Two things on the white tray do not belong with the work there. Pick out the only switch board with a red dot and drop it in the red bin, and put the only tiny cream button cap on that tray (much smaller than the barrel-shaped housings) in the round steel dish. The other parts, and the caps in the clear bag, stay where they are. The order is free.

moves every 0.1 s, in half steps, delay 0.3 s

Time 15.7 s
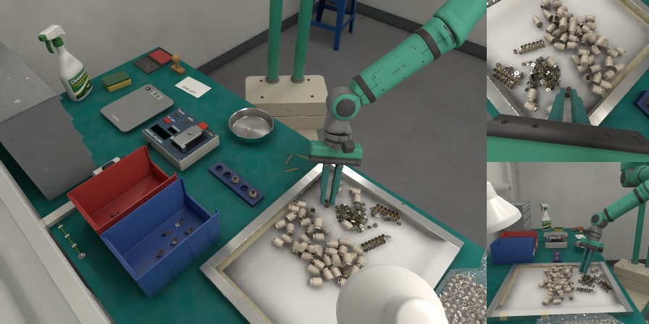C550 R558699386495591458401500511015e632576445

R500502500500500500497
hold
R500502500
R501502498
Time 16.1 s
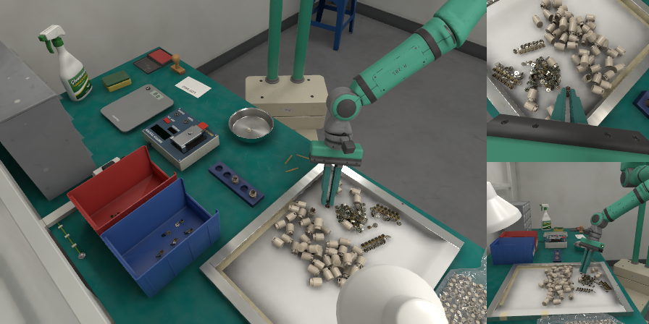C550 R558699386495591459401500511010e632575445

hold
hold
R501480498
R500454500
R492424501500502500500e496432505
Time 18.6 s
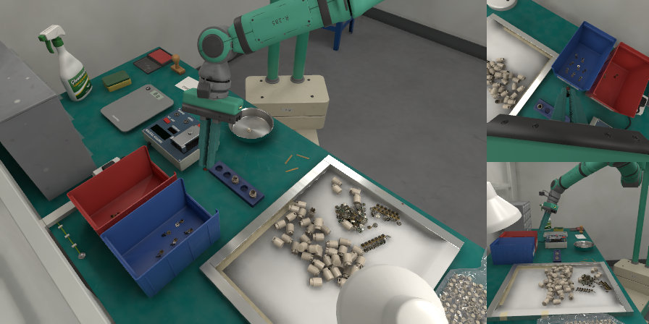C550 R474656386484590460407500536009e576556417

R392504501499508502500
R402532502499506502500
R415560500499506502500
R439584500e435558501
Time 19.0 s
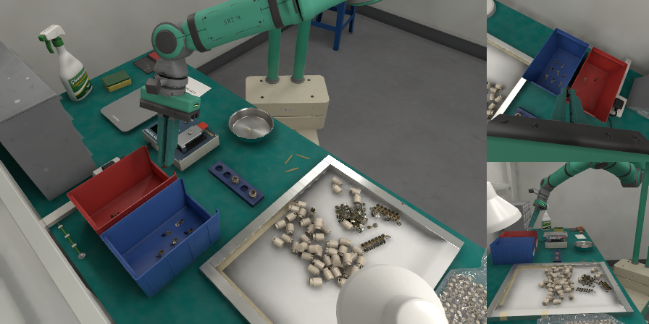C550 R450654385482590460409500542009e554558415

R457598500499504502500
R472602499
R482596500
R487574499
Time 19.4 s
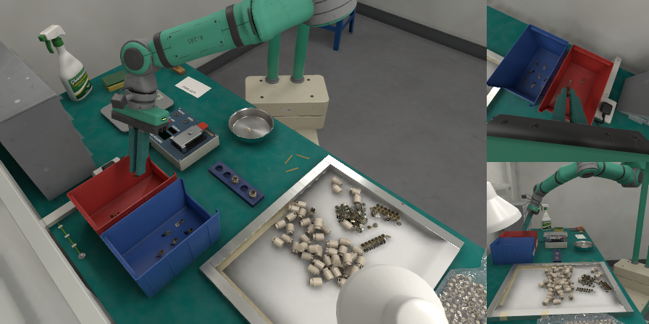C550 R433663386480590461411500545009e537568415

R494550498
R498526499
hold
hold
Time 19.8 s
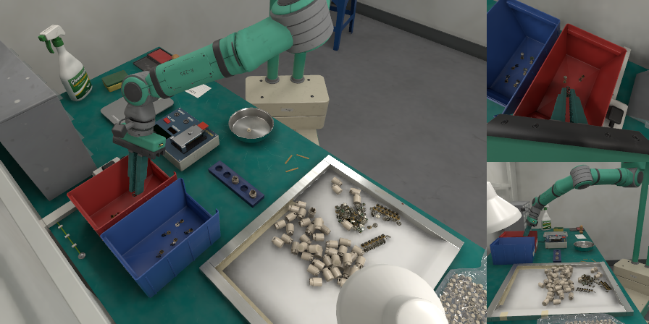C550 R427685386480590461411500546009e530582416

hold
R500500500
R500500500500500500514
hold
hold
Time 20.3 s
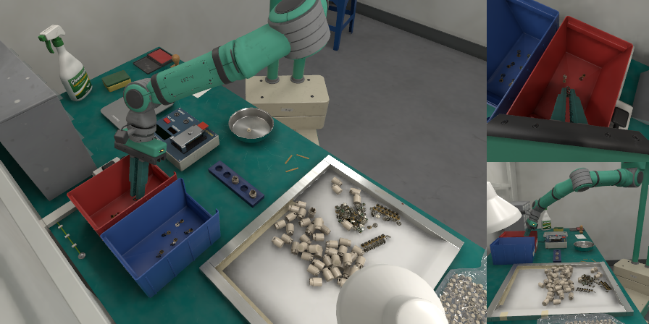C550 R426688385479590461411500546009e529584416

hold
R502496501
R502484504
R503466508
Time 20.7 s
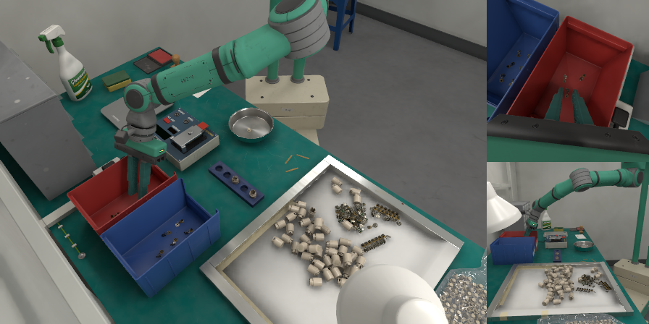C550 R426688386479590461411500546023e529584416

R507442514e511454496
R511424518500500500511
R513412519
R513410522501500498528
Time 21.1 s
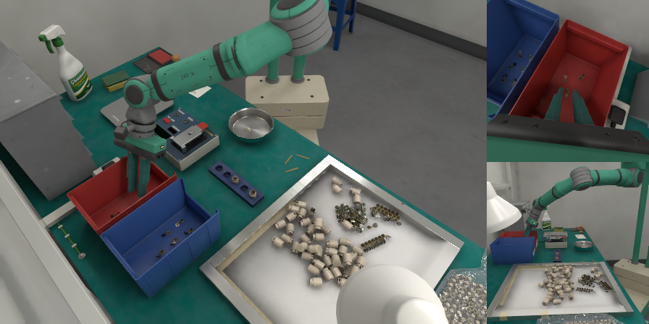C550 R427685386479589461411500546023e530582416

R513408528
R516410530500500500503
R518418534e520438507
R519430536
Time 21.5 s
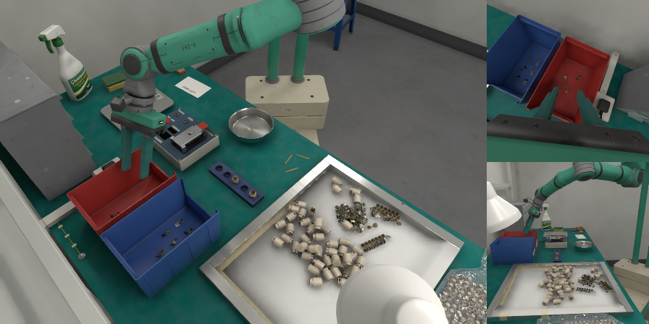C550 R429667391479589460411500546052e535569415

R516446530
R513466522
R506484511
R502496501
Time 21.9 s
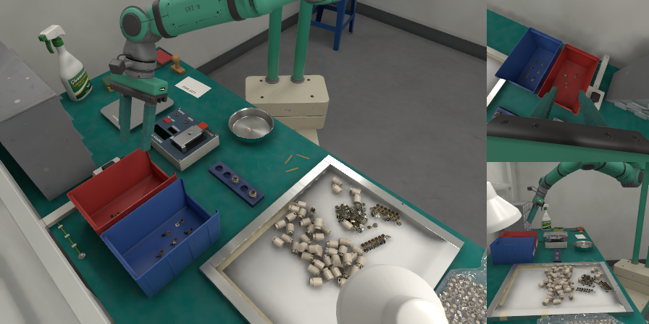C550 R433649398479589460411500546055e540556416

hold
hold
R499498502
hold
